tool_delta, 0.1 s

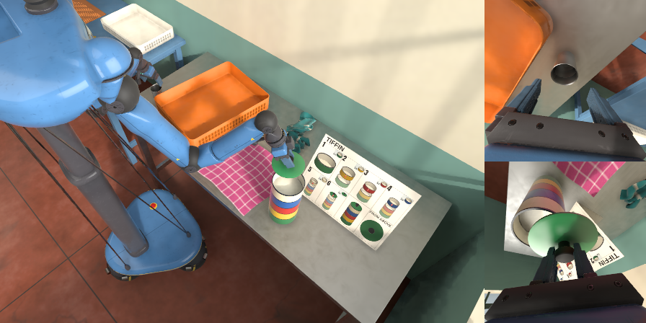R 170 978 702, 44 90 -3, 7 0 100, 32. L -485 1171 1364, 12 94 30, -92 0 38, 87. Base. Camera 1298, 0 81 58, 100 1 0

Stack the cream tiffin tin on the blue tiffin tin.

R498461507500500500468 L500500500 B500500500
